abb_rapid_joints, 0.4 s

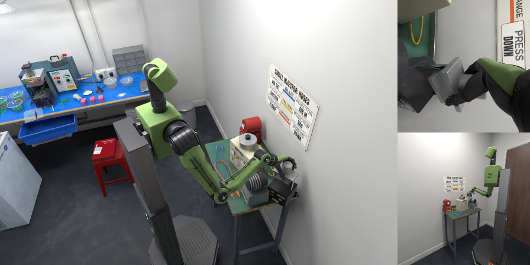R joints 12 18 100 -60 -36, 582 -335 1018, 30 -62 -72, 90 43 0, 61, tips 34 4 126, 21 82 126, 4 78 123, -13 83 122. Torso joints 856. Base. Camera -244 -918 2131, 35 68 -65, 86 -51 -7
MoveAbsJ [11.7,18.2,100.4,-60.3,-35.9], vmax, fine, tool0;
g_MoveTo 61.2;
Set_thumb [33.9,3.6,125.9];
Set_index [20.6,82.0,126.3];
Set_middle [3.5,77.6,123.3];
Set_ring [-12.7,82.6,121.7];
Set_torso [856.3];
Set_base [0.0,0.0,0.0];

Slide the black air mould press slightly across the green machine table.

MoveAbsJ [16.7,17.6,96.8,-66.2,-29.3], vmax, fine, tool0;
g_MoveTo 47.0;
Set_thumb [20.1,47.4,122.1];
Set_index [20.6,62.7,123.6];
Set_middle [4.2,74.0,123.2];
Set_ring [-12.7,82.2,121.7];
